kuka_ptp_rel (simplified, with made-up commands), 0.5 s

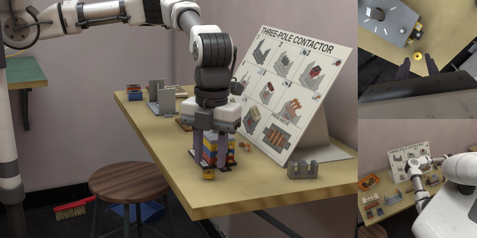R joints 30 99 100 88 80 81 -140, 403 -542 44, 0 1 -100, 40 -92 -1, 39. Torso joints 591. Base. Camera -184 -1174 424, 59 74 -32, 78 -63 0

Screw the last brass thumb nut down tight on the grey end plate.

PTP_REL {A1 0.03, A2 -0.90, A3 0.79, A4 0.24, A5 0.93, A6 -1.11, A7 -0.31}
